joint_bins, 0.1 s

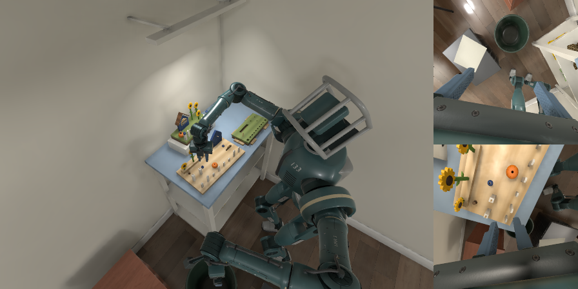R joints 115 32 -112 89 -69 82 -28, 500 -157 205, 0 0 -100, -98 18 0, 28. L joints -38 129 38 96 119 -81 28, 459 341 239, 0 0 -100, 0 -100 0, 110. Torso joints 409. Base. Camera 427 508 1060, 0 -66 -75, -100 7 -6

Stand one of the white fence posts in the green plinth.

126 128 126 125 128 126 140 65 128 128 128 128 128 128 128 255 128 128 128 128
